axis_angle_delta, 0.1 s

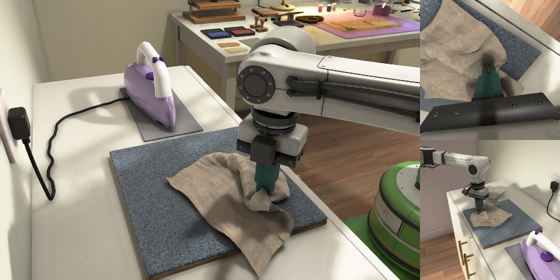R 737 -242 45, 0 0 -100, -20 98 0, 2. Camera 1152 -19 430, -65 -54 -54, -65 76 2

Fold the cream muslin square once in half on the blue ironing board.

position: -1.1 1.9 0.5; rotation: 0.00 0.00 1.00 4.3; gripper: 0.0
